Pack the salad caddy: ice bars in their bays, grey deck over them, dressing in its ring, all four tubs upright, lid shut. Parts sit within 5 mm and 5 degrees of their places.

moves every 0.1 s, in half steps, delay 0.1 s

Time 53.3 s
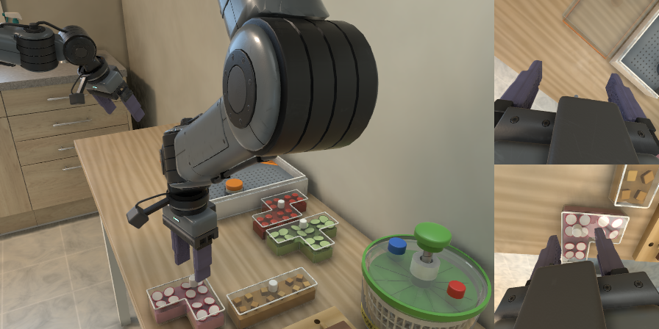C527 R478629395499600500568500427050e511525327 L425592503527587542584500446094e325529460

R503528500500502497500
R500526500
R499520501500500500500
R500512500
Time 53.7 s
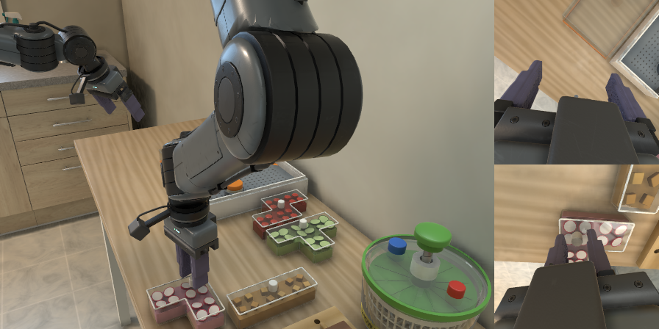C527 R478634395500600500567500426030e509527328 L425592503527587542584500446094e325529460

R501506499
R501504499
hold
hold
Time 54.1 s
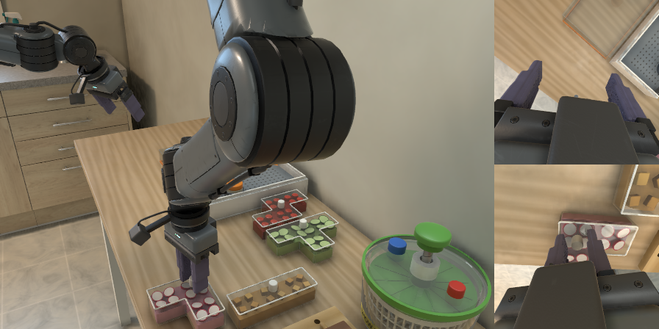C527 R479636395500600500567500426030e509528328 L425592503527587542584500446094e325529460

R500500500500500500470
hold
hold
hold
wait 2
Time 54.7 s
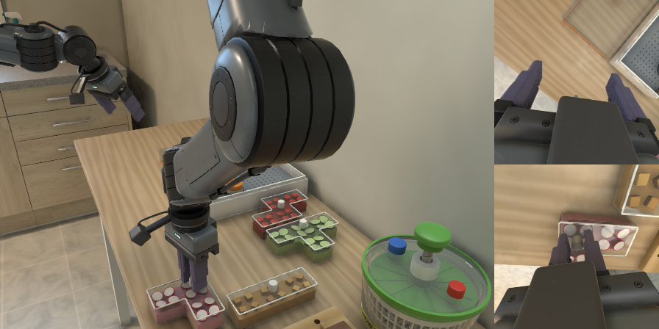C527 R479636395500600500567500426016e508528328 L425592503527587542584500446094e325529460

R500498500
R500480500
R500458500
R506442511500504500500
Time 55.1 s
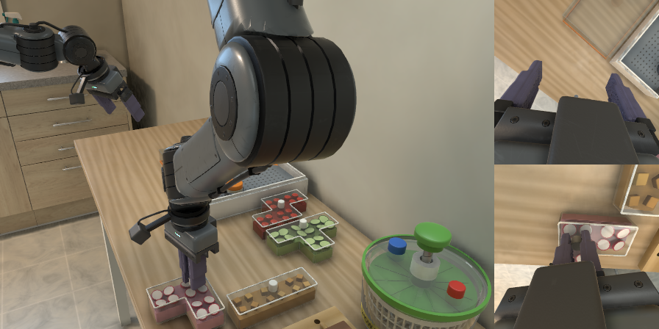C527 R479633395500600500567500426015e510526327 L425592503527587542584500446094e325529460

R513434527500512500500
R526438553500524500500
R538452578500534500500
R547464592500540500500
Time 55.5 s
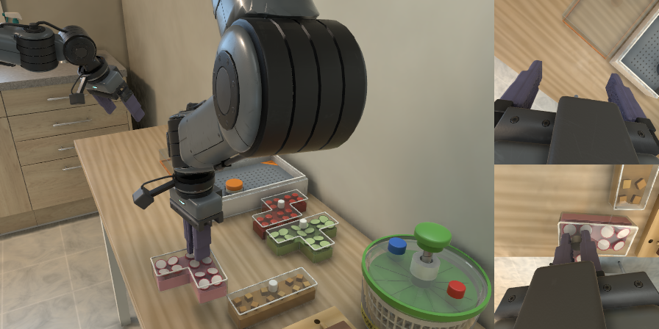C527 R482621401500600500560500420015e507524325 L425592503527587542584500446094e325529460

R550474592500542500500
R551480594500544500500
R553484598500544500500
R551486599500542500500
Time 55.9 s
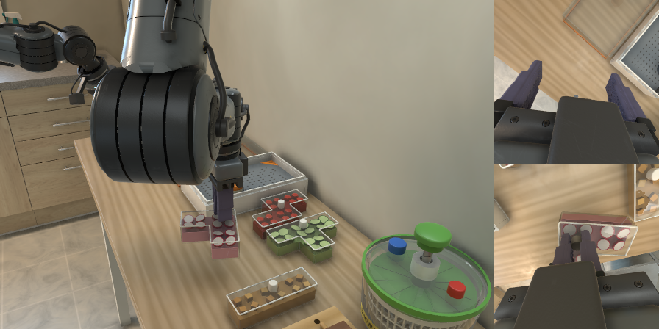C527 R494614425499600500527500404015e479540340 L425592503527587542584500446094e325529460

R551488597500542500500
R551492597500544497500
R550494595500544497500
R553496595500542500500
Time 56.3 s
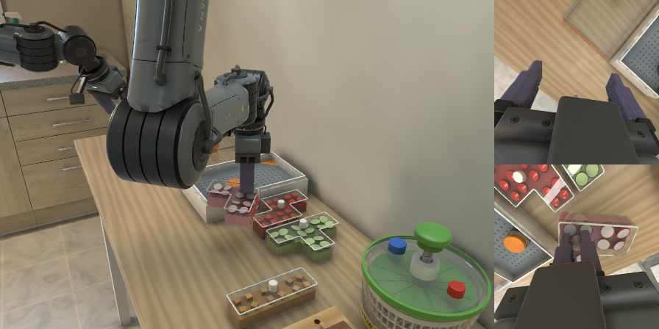C527 R505612446500600500493500400015e483550362 L425592503527587542584500446094e325529460

R549498597501542501500
R549500597501544499500
R553502595500544500500
R553504595500542500500
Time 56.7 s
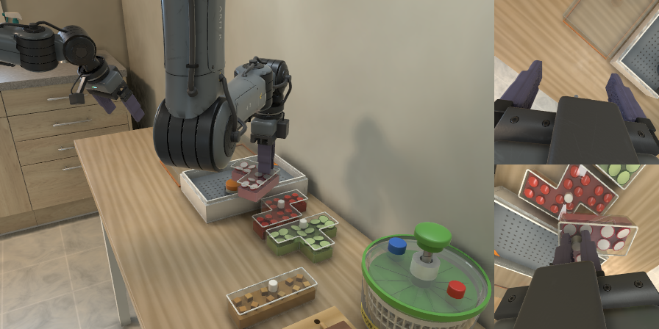C527 R517612468500600500461500408015e489554386 L425592503527587542584500446094e325529460

R550506595501542499500
R547512590501540499500
R543518580500536500500
R529522559500526500500
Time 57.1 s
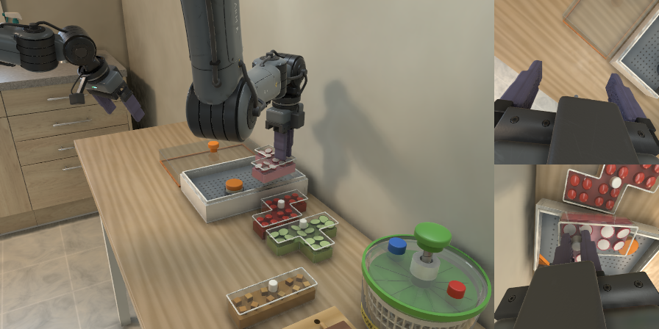C527 R527614486500600500436500423015e494553403 L425592503527587542584500446094e325529460

R518524534501514499500
R507518513501506499500
hold
hold
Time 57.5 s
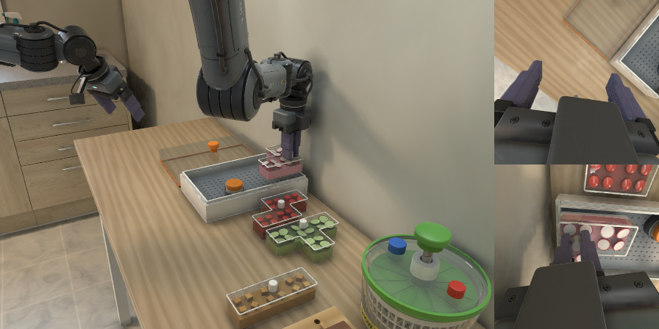C527 R531619495500600500426500433015e496550414 L425592503527587542584500446094e325529460

hold
hold
R501504499
R503508497499502501500
R503508497
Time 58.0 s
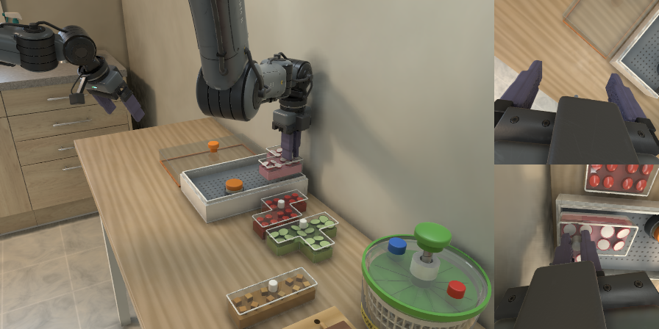C527 R531620495500600500426500433015e496550414 L425592503527587542584500446094e325529460

R501508499
R500510500
R500510500
R500510500
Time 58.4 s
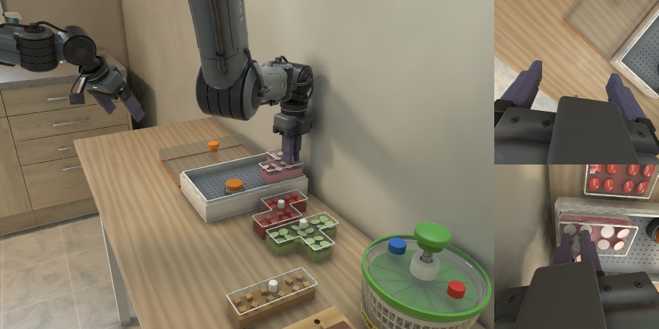C527 R532622495500600499426499433015e496549415 L425592503527587542584500446094e325529460

R500510500
R500510500
R500510500
R500510500e503502497
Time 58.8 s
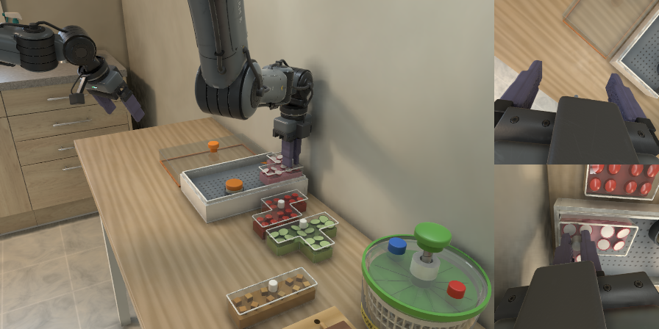C527 R532624495500600500426499433015e495549415 L425592503527587542584500446094e325529460

R500510500
R501510501
R500510500
R500506500
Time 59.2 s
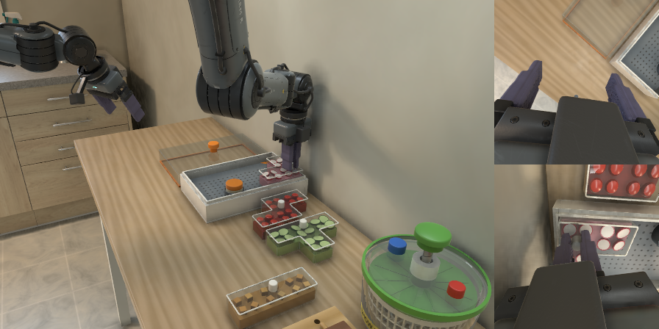C527 R532627495500600499426499433015e496549416 L425592503527587542584500446094e325529460

R500500500
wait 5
R500500500500500500515
hold
hold
hold
hold
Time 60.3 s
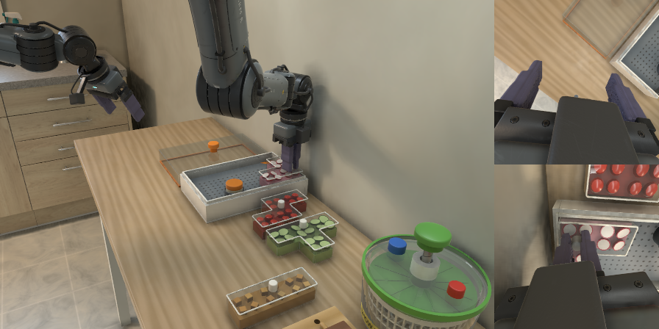C527 R532627495500600500426499433017e496549416 L425592503527587542584500446094e325529460

hold
hold
R500488500
R499470499
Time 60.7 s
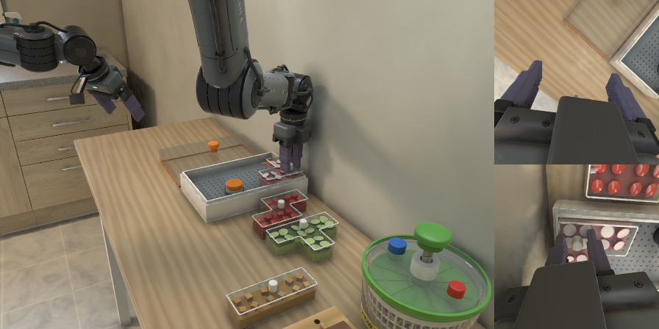C527 R532626495500600500426499433030e496549415 L425592503527587542584500446094e325529460

R495464479
R489468451
R480482420500498500500
R474496397
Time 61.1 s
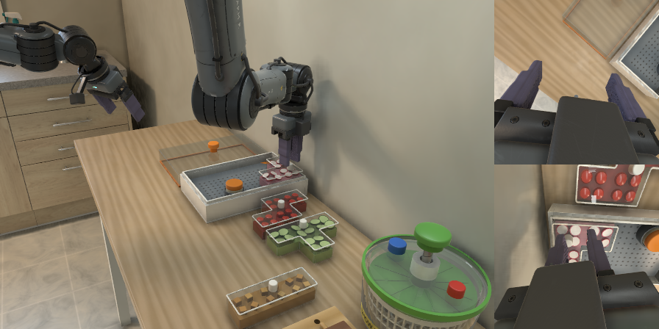C527 R529619485500600500426500433030e493553403 L425592503527587542584500446094e325529460

R472510390
R475522399500500500500
R482530427
R489534459
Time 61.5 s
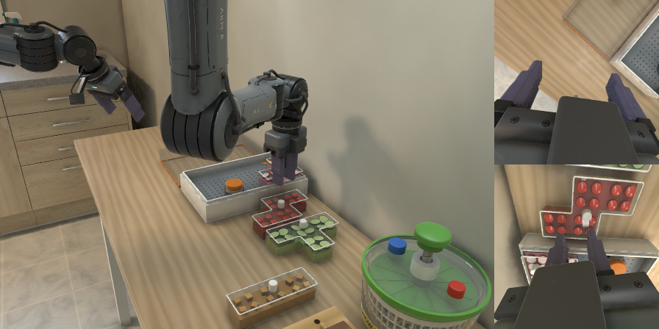C527 R524624464500600500426500433030e485554384 L425593503527587542584500446094e325529460

R495524485
R498510493
R500502497
hold
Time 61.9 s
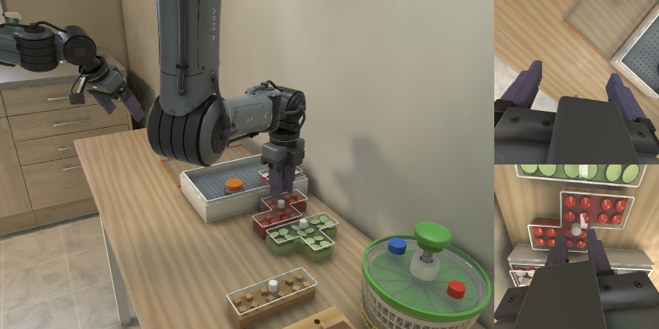C527 R523627461500600500426500433030e483554383 L425592503527587542584500446094e325529460

hold
R500506500
R501516501
R501526501
R503530500
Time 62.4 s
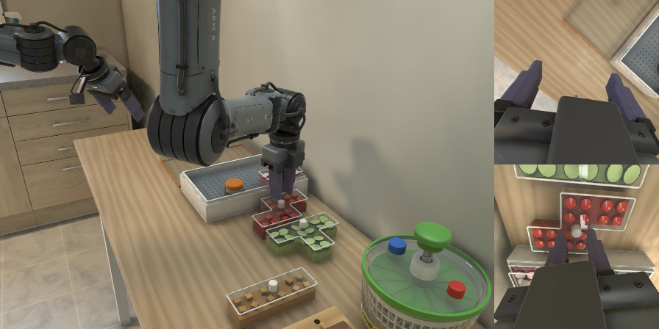C527 R524629462500600500426500432030e483554384 L425592503527587542584500446094e325529460

R501528499
R499522499
R500514500
R500508500
